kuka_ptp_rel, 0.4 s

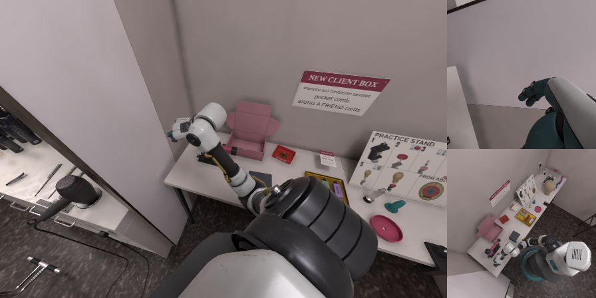R joints 17 21 133 27 -95 -44, 479 -277 317, 48 -36 -80, 63 78 2, 80, tips 15 -1 124, 24 94 126, 6 94 125, -10 41 66, -22 39 60. Torso joints 455. Base. Head -45 47. Camera 47 -60 738, 48 -48 -73, -71 -71 0

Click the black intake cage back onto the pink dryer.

PTP_REL {A1 0.15, A2 -0.58, A3 0.28, A4 -0.41, A5 -0.57, A6 -0.20}
GRIP(80.5)
